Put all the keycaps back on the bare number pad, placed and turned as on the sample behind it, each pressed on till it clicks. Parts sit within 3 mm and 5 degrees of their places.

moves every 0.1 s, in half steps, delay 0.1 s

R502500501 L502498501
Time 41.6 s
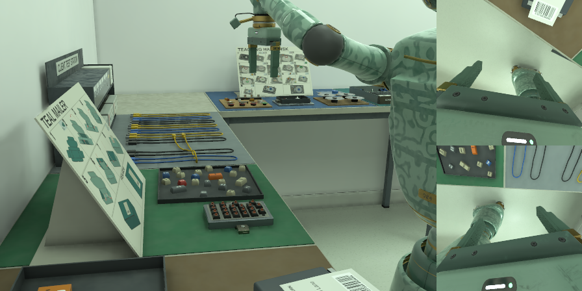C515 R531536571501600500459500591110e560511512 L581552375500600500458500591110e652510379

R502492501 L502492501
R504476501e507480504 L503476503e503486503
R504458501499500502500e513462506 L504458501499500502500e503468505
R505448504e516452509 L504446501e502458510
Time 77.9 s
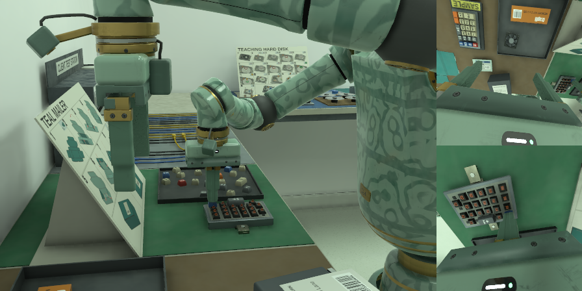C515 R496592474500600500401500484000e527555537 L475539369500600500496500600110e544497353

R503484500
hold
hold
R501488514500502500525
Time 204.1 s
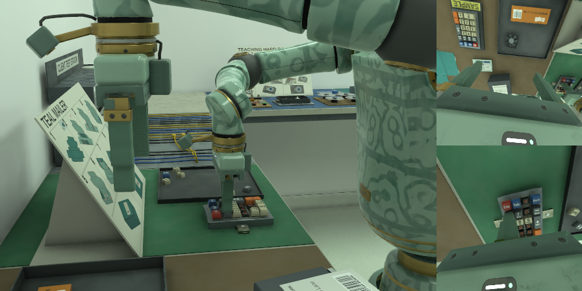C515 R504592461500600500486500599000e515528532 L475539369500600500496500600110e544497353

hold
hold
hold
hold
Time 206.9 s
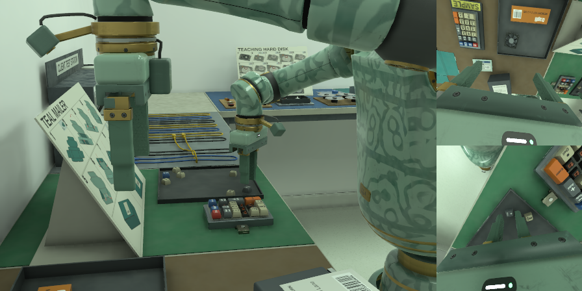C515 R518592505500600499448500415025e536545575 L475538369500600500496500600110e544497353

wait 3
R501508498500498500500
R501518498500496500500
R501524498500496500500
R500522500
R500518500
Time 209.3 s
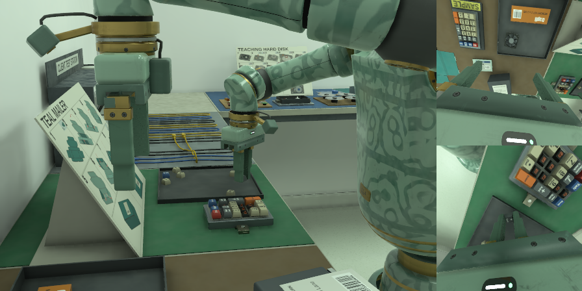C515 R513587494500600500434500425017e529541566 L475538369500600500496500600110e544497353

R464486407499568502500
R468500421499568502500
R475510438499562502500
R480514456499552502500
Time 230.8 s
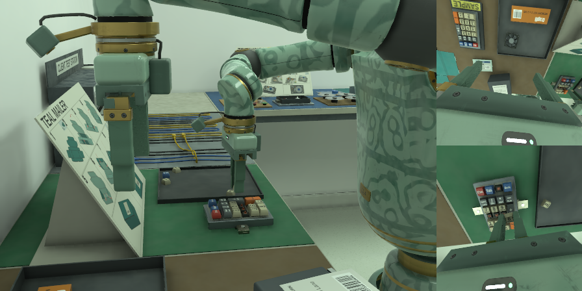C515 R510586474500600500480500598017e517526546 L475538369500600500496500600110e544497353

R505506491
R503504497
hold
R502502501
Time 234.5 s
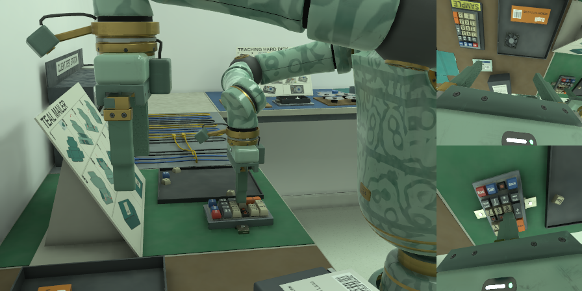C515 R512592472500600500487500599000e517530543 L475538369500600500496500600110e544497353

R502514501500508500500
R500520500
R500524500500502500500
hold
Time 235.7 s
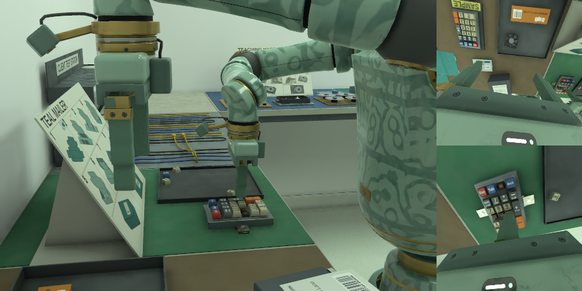C515 R512588472500600500491500600000e517527544 L475538369500600500496500600110e544497353

R500490516500500500525
R496480534500496500500
R492482552500480500500
R491492561500458500500
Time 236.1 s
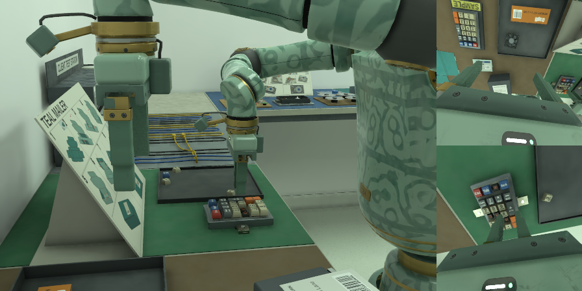C515 R511586477500600500488500599025e517526547 L475538369500600500496500600110e544497353

R490500566500432500500e524524564
R490506569503412500500e528532562
R490514566503404500500e532534555
R491520559503406500500
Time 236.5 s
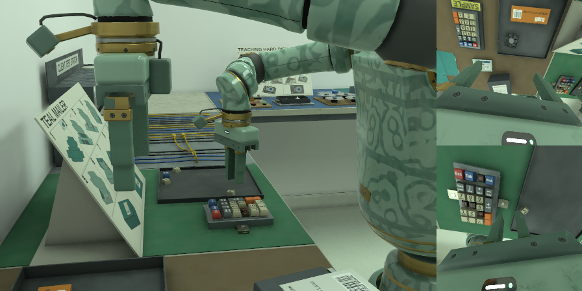C515 R509586489500600499447500585025e522530560 L475538369500600500496500600110e544497353

R494524546502422501500
R496522529502446501500
R498516514500472500500
R499510504500490500500
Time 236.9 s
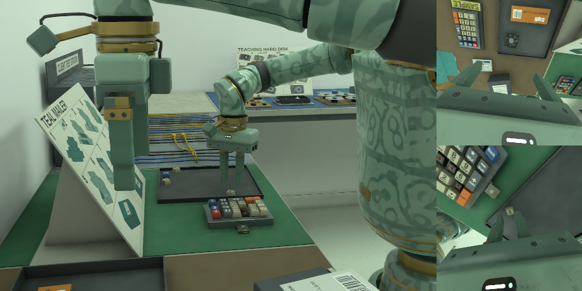C515 R507591499500600500409500541025e528536568 L475538369500600500496500600110e544497353

R502506501
hold
hold
R500500500
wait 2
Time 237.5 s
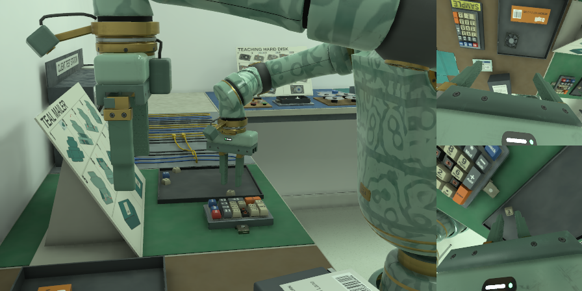C515 R507593499500600499408500539025e529537569 L475538369500600500496500600110e544497353

hold
R500508500
R500516500500498500500
R499522502
R500524500
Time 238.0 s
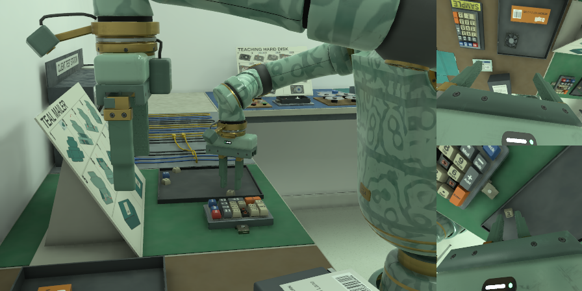C515 R507595499500600499408500539025e529538568 L475538369500600500496500600110e544497353

R500518500
R501510498
R501506498
R502502501
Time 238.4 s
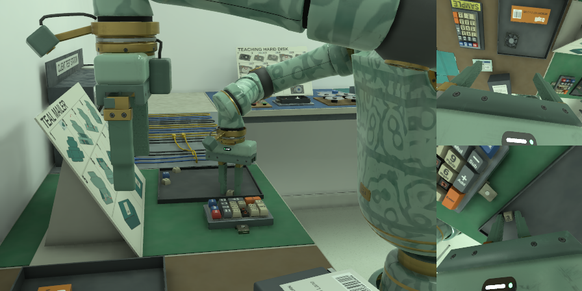C515 R507598499500600499408500539025e530540568 L475538369500600500496500600110e544497353

hold
hold
R500498500500500500488
hold
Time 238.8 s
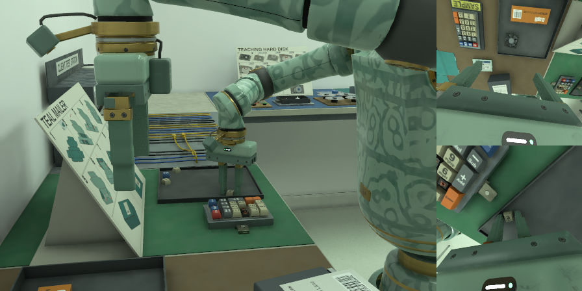C515 R507599500500600499408500539025e530541568 L475538369500600500496500600110e544497353

hold
hold
R501496498500500500495
R504482495500502500500
R506464490500506500500
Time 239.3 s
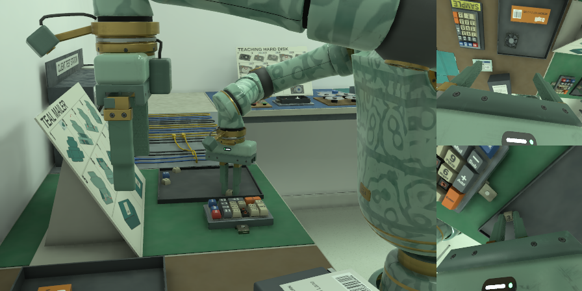C515 R507598499500600499408500539017e530540568 L475538369500600500496500600110e544497353

R515446468500520500500
R523438443500538500500
R531448423500564500500
R536468414498584499500e458462423
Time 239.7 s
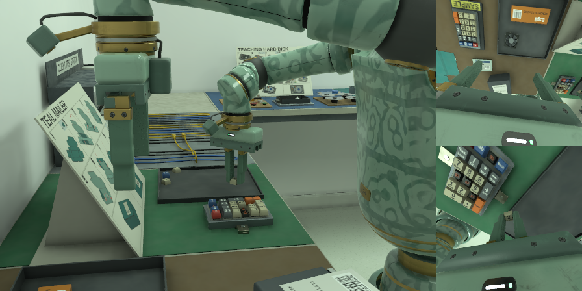C515 R510587491499600500418500557017e525533564 L475538369500600500496500600110e544497353

R535490418498594499500e468474424
R527506433498592499500e477484435
R517514456497574500500
R511518475497554500500
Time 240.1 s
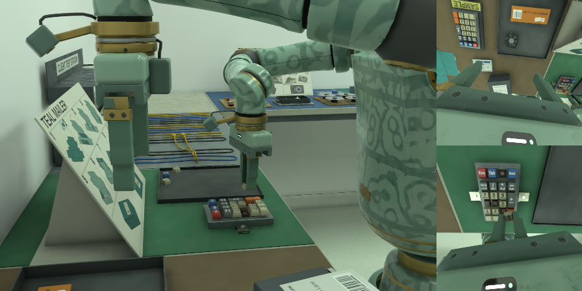C515 R516586475500600501469499595017e517526548 L475538369500600500496500600110e544497353

R505512488499530502500
R504508495
R501504498
R500502500
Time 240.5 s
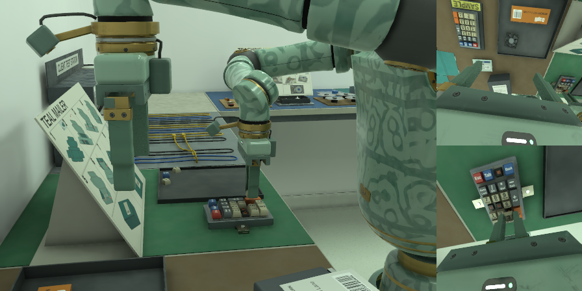C515 R517588473500600500487500599017e516527544 L475538369500600500496500600110e544497353

hold
R502500501
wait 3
R500506500
R500512500
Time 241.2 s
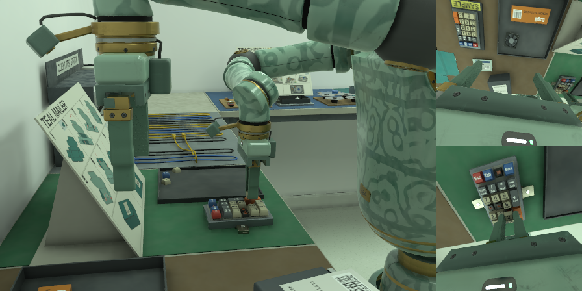C515 R517589473499600500487500599017e517527544 L475538369500600500496500600110e544497353

R502514501500498500500
R502510501
R500506500
R500504500
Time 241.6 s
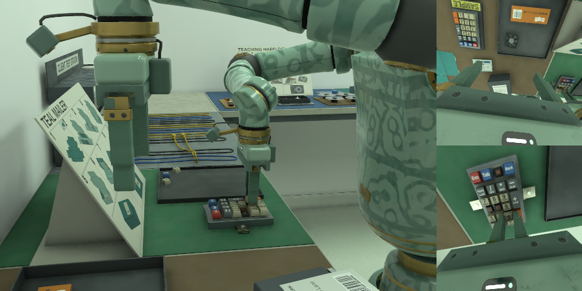C515 R517591473500600500486500599017e517529544 L475538369500600500496500600110e544497353

hold
hold
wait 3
R502498501500500500510
R502498501500500500503
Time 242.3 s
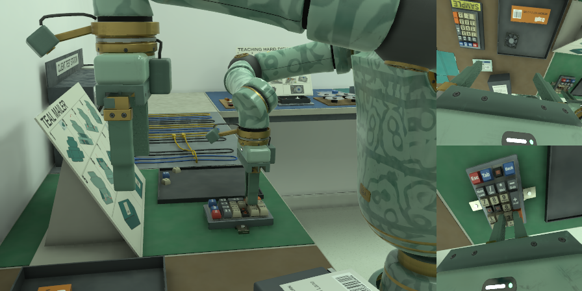C515 R517592473500600500486500599017e517529544 L475538369500600500496500600110e544497353

R500496500
R496492499
R496492499
hold
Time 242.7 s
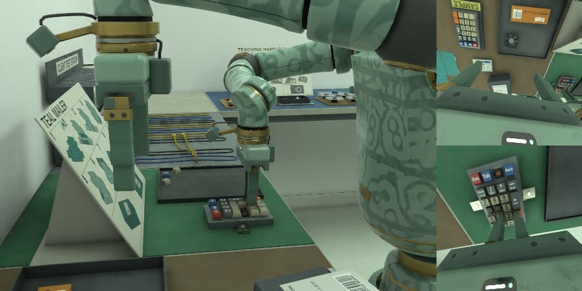C515 R517591473500600500486500599020e517529544 L475538369500600500496500600110e544497353

hold
hold
R500498500500500500479
hold
hold
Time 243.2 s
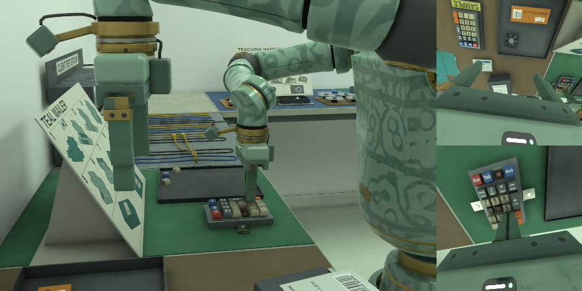C515 R516591473500600500486500599000e517528544 L475538369500600500496500600110e544497353

hold
R502506501
R502516501
R502522501
R500522500
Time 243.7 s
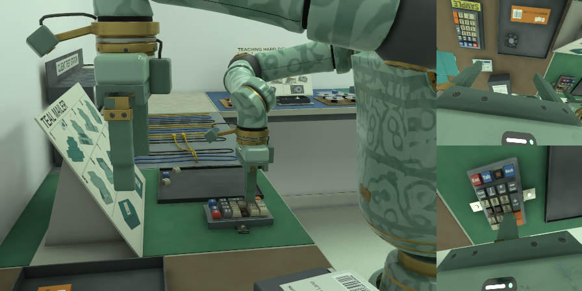C515 R517592473500600500486500599000e517529544 L475538369500600500496500600110e544497353

R500522500
hold
R500516500
R502506501
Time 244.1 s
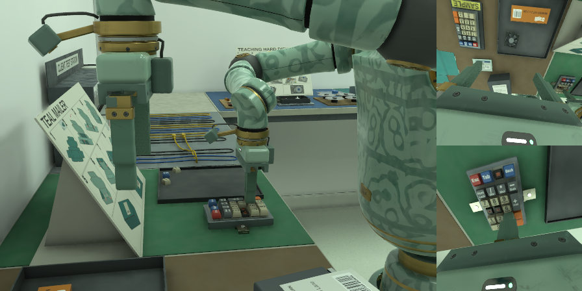C515 R517592473499600500486500599000e517529544 L475538369500600500496500600110e544497353

R502492501
R500480500
R501474498
Re502498501
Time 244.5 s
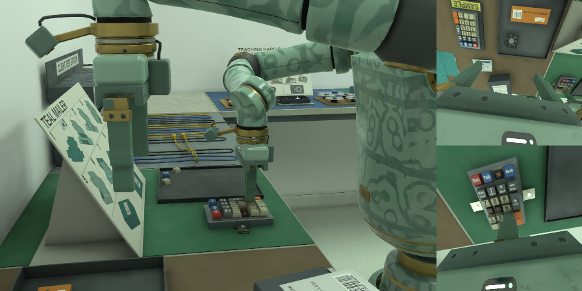C515 R516590473500600500486500599000e517528544 L475538369500600500496500600110e544497353

hold
hold
hold
hold
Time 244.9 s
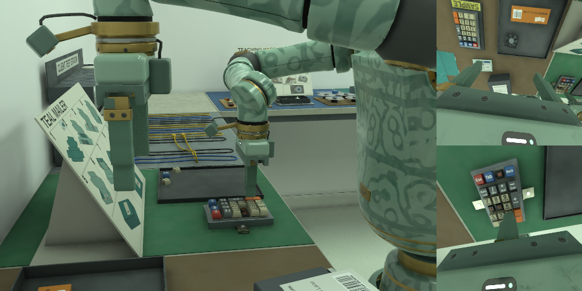C515 R517588473500600500486500599000e517528544 L475538369500600500496500600110e544497353

R490490515500500500525
R476482530
R454480553
R437482572500498500500
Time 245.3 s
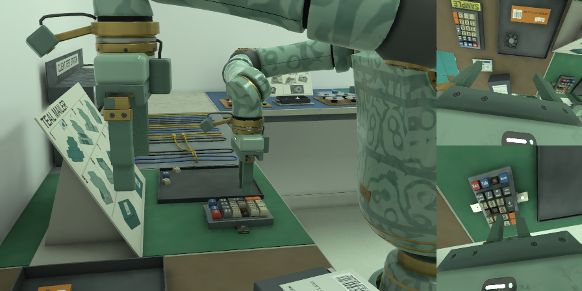C515 R513586477500600500486500599025e517526547 L475538369500600500496500600110e544497353

R422486589500496500500
R418492596500494500500
R416496599500494500500
R413500599502494501500e524512548
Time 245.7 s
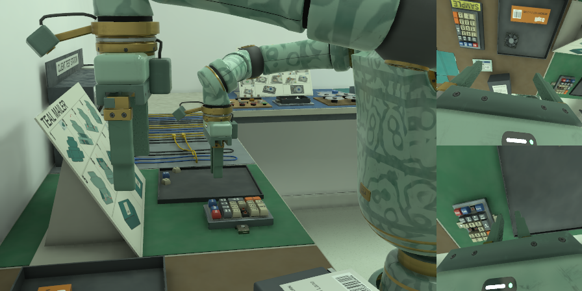C515 R496584496500600499483501598025e522525562 L475538369500600500496500600110e544497353

R413506599502494501500
R414510598502494501500
R421512590502494501500
R429516581502494501500
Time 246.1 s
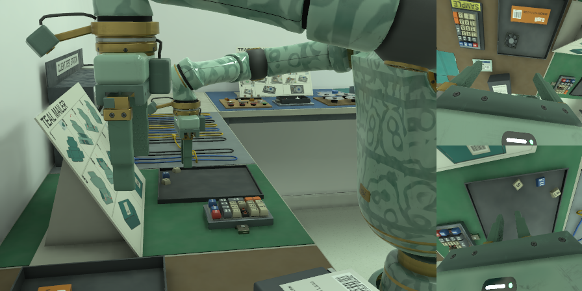C515 R478586517500600500478501598025e526527570 L475538369500600500496500600110e544497353

R442518566502494501500
R454522553
R468520533502496501500
R480516520
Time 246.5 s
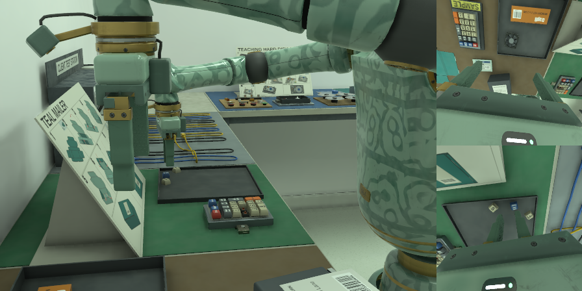C515 R466590531500600500475500597025e527529570 L475538369500600500496500600110e544497353

R489512509
R496508505
R500504500
R501502498
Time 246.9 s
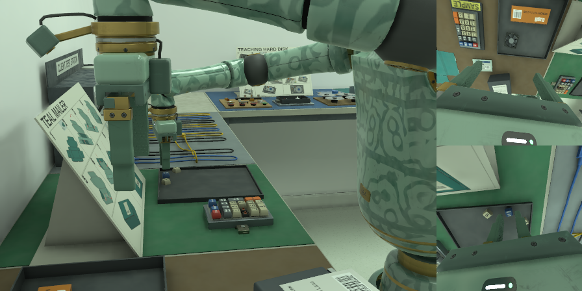C515 R464592533500600500474500597025e526531569 L475538369500600500496500600110e544497353

hold
hold
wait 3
R500508500
R500518500500498500500
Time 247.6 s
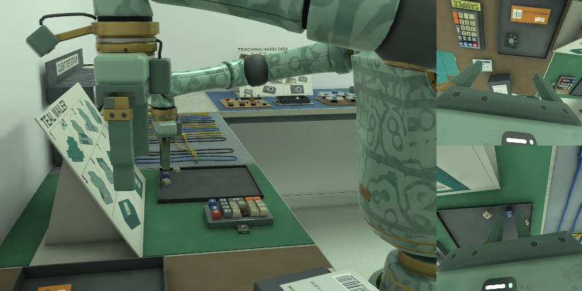C515 R464593532500600500474500597025e526531569 L475538369500600500496500600110e544497353

R501524498
R503522500
R503518500
R500512500
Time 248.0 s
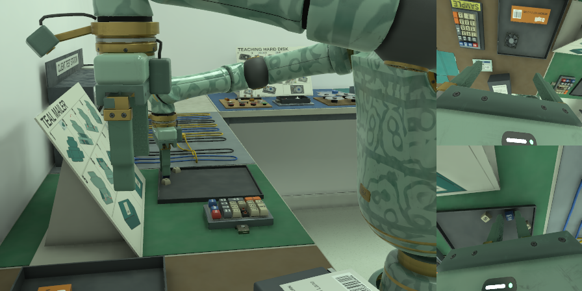C515 R465597532500600500473500596025e527533568 L475538369500600500496500600110e544497353

hold
hold
hold
R502498501500500500488
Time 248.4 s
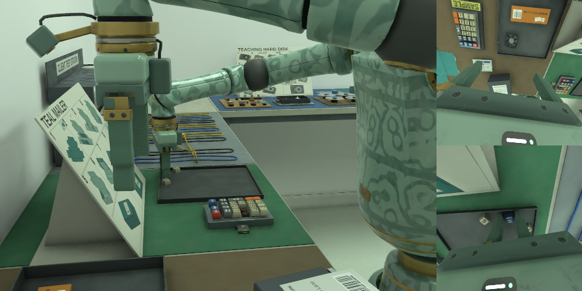C515 R464599532500600500473500596025e527534567 L475538369500600500496500600110e544497353

hold
hold
hold
R504490495
R508472488499498502495
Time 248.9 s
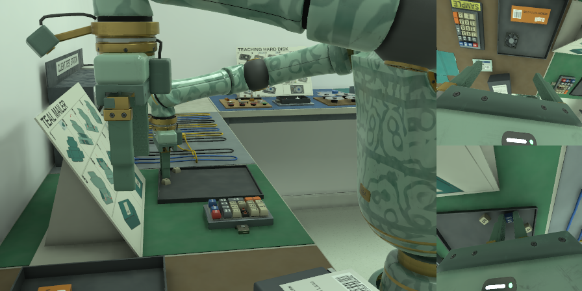C515 R464599532500600500473500596017e527534567 L475538369500600500496500600110e544497353

R515460474500488500500
R526458456500470500500
R533462441501444498500
R536468435501418498500
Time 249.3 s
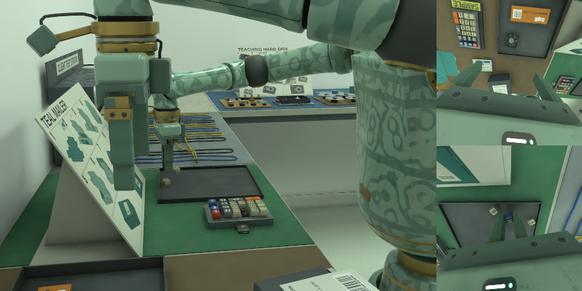C515 R467592527499600500463500593017e526531568 L475538369500600500496500600110e544497353

R535476433501402498500
R538482432500396500500
R540484431500392500500
R540486431501392498500
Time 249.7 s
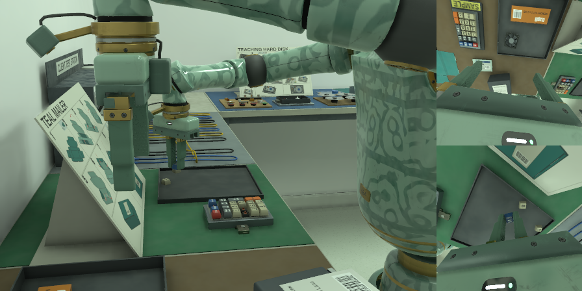C515 R475586513500600500413500550017e525532565 L475538369500600500496500600110e544497353

R537490431501392498500
R538494430501392498500
R540496431500392500500
R540496431500392500500
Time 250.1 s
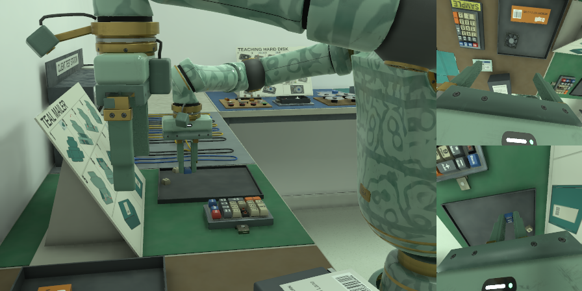C515 R482584498500600500404500473017e522534558 L475538369500600500496500600110e544497353

R537498431500392500500e495526451
R537502431500392500500e497530446
R538506432502396501500e498532445
R538512435502404501500
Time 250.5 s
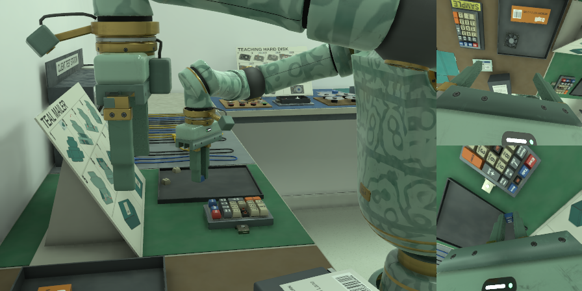C515 R490584483501600500453500412017e521539548 L475538369500600500496500600110e544497353

R529512446500422500500
R522514460500448500500
R514512478500472500500
R508510488500488500500
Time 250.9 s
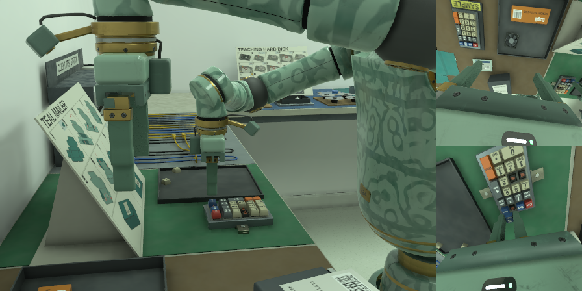C515 R496587472500600500508500400017e521544538 L475538369500600500496500600110e544497353

R501506496
R501504498
hold
hold
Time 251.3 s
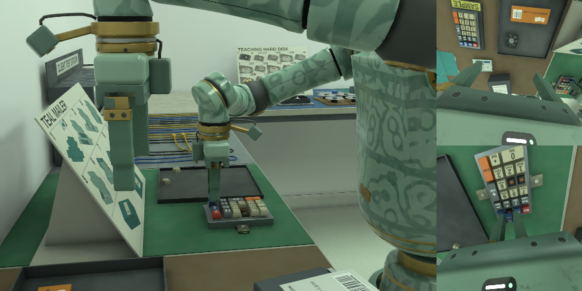C515 R497589470500600500514500401017e521546536 L475538369500600500496500600110e544497353

hold
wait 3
R502506501
R502512501
R503514500
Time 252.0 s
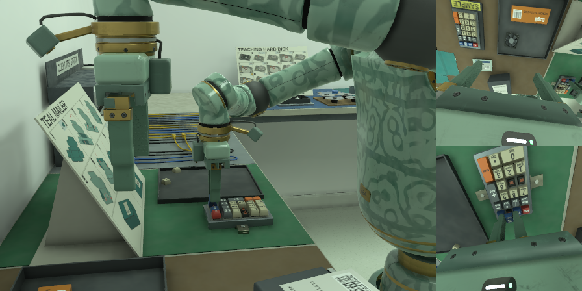C515 R497590470500600500514500401017e522546536 L475538369500600500496500600110e544497353

R502510501
R502506501
hold
R501500498
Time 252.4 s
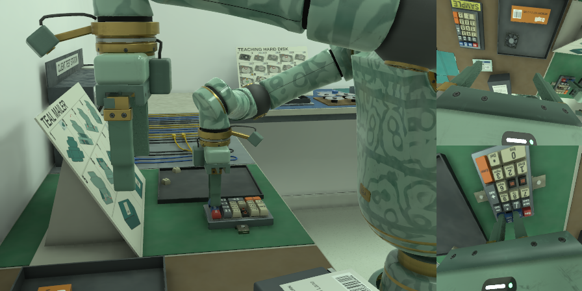C515 R498592470500600500514500401017e522548536 L475538369500600500496500600110e544497353

hold
hold
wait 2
R502500501500500500510
R502500501500500500503
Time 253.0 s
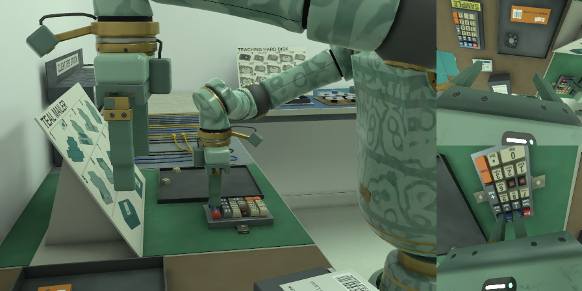C515 R498592470500600500514500401020e522548536 L475538369500600500496500600110e544497353

R500496500
R500492500
R500492500
hold
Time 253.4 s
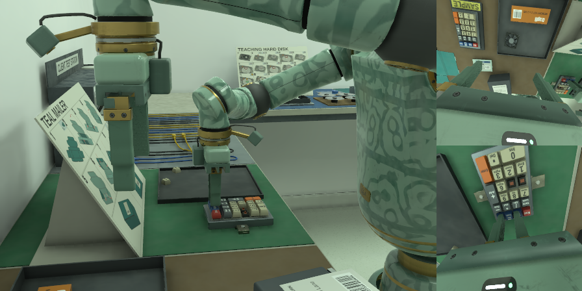C515 R498591470500600500514500401020e522548536 L475538369500600500496500600110e544497353

hold
hold
R502498501500500500479
hold
hold
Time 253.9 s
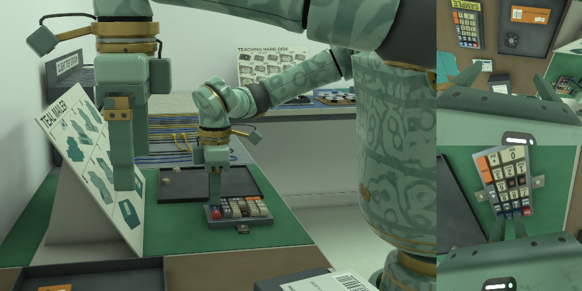C515 R498591470501600500514500401003e522547536 L475538369500600500496500600110e544497353

hold
R500506500
R500516500
R501520498
